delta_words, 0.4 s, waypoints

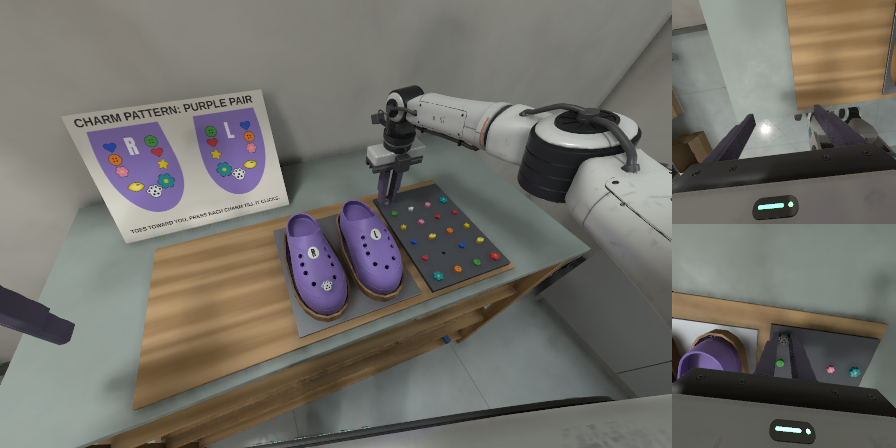R 141 479 508, 1 100 0, 94 0 34, 20. L -390 312 77, 0 100 0, 94 0 34, 110. Base. Head -7 49. Camera 1334, 0 76 65, 100 0 0

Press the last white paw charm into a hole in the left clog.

R up 8 close 20 L right 0 B500500500 E500500
